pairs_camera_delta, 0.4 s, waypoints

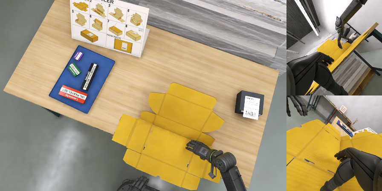R 262 287 1291, -4 26 96, -81 -57 12, 81, tips 13 -10 103, 18 89 104, 3 90 105, -11 90 102, -24 88 86. L -6 449 1289, 38 -31 87, -48 74 47, 81, tips 13 10 103, 18 -89 104, 3 -89 105, -11 -90 102, -24 -88 86. Base. Camera 2165, 1 -28 -96

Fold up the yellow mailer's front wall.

R: position x=-67 y=-23 z=+33 thumb thumb_x=+0 thumb_y=+1 thumb_z=+1 index index_x=+0 index_y=+0 index_z=+0 ring ring_x=+0 ring_y=+0 ring_z=+0 little little_x=+0 little_y=+0 little_z=+0 | L: position x=+26 y=+8 z=+67 rotation rx=+7.4 ry=+6.4 rz=-1.0 grip=-1 thumb thumb_x=+1 thumb_y=+0 thumb_z=+0 | base forward=+0 left=+0 turn_left=+0.0
